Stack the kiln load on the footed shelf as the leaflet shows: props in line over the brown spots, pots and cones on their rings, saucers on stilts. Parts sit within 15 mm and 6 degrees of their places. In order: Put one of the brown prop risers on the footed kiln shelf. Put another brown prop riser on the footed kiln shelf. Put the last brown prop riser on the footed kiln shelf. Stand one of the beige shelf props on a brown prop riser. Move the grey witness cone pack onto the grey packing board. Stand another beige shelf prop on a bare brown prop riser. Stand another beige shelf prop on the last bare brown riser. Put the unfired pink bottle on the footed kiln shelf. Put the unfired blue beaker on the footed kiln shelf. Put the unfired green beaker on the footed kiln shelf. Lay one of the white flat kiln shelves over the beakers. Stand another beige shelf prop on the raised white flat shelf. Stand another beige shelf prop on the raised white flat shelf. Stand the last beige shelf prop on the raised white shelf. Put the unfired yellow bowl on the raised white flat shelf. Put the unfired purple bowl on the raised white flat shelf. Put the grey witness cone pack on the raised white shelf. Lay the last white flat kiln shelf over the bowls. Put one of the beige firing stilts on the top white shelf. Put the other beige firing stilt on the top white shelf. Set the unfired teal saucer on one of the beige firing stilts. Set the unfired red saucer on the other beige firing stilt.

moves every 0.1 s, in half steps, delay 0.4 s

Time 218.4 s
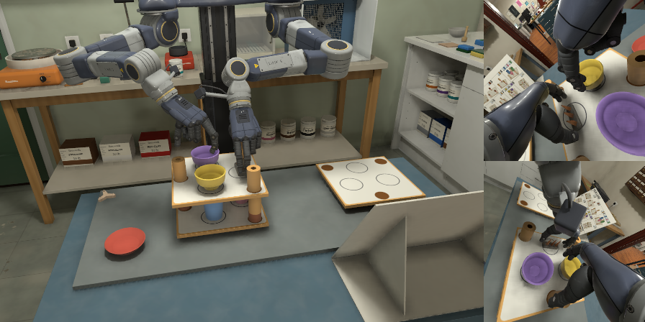C529 R465613471500600500594500465091t515494624i524600625m506600625r490540566l478540560e376570521 L494624471500600500482500598073t515498625i524409626m507410625r490459562l478460556e564572523

L562536517r500501501e553520539
R500500503 L555542513r500501501e544522538
L543540512l501500501e532520531
L528530509
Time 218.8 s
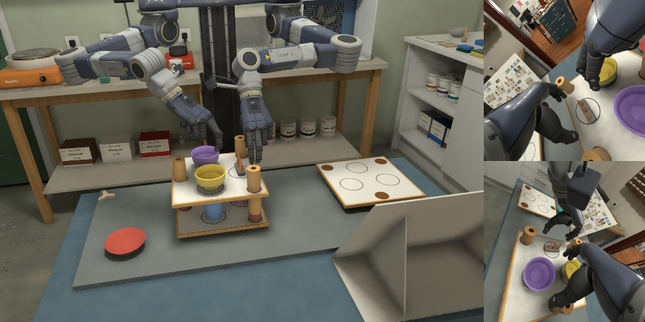C529 R467612472500600500594500465091t515494624i524600625m506600625r490540566l478540560e377570520 L503620473500600500482500598073t515498625i524409626m507410625r490459565l478461558e571569526

L515520506
hold
hold
hold
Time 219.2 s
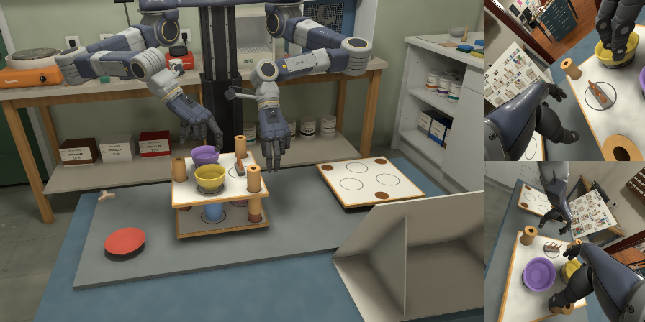C529 R467613472500600500594500465091t515494624i524600625m506600625r490540566l478540560e377570520 L514629476500600500482500598073t515498625i524409626m507410625r490460566l479461559e581573534

B500503500
B502513500
L503500502 B504527499
B506540499
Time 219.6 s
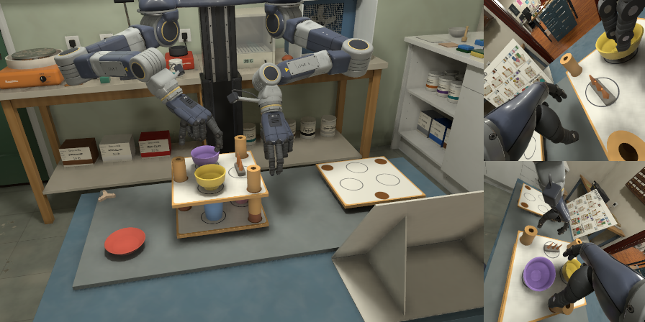C529 R467612472500600500594500465091t515494624i524600625m506600625r490540566l478540560e377570520 L515631476500600500482500598073t515498625i524409626m507410625r490460566l479461559e582575535

B507549500
B508556500
B509559499
B509558499
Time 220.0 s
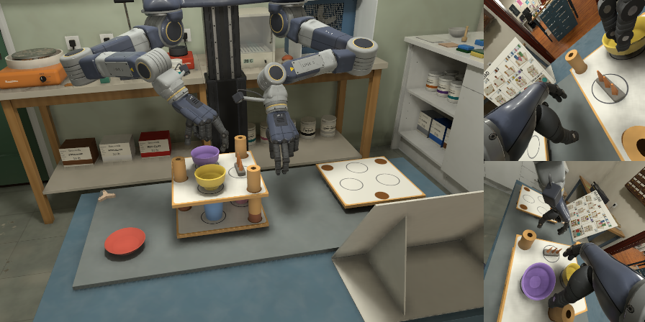C529 R473613473501600500594499465091t515494624i524600625m506600625r490540566l478540560e383570521 L521631476501600500482500598073t515498625i524409626m507410625r490460566l479461559e588575535

L496498502 B508553500
B507545500
B505534500
B503521500
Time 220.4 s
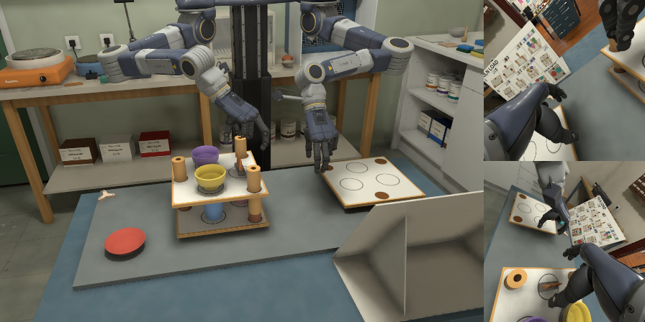C529 R500612473500600500594500465091t515494624i524600625m506600625r490540566l478540560e406570521 L548631477500600500482500598073t515498625i524409626m507410625r490460566l479461559e612575536

hold
hold
hold
hold
